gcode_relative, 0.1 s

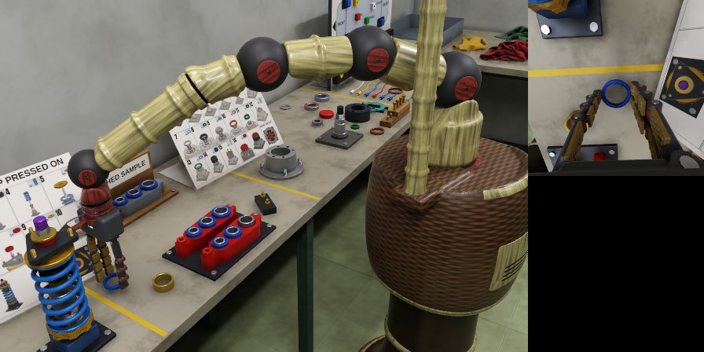R 391 738 42, 0 0 -100, 97 25 0, 52. Base. Camera -576 1043 799, 69 -54 -48, -64 -77 -5

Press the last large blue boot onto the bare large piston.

G91 G1 X-0.2 Y-0.5 Z4.2 A0.1 B0.0 C0.0 S44.8
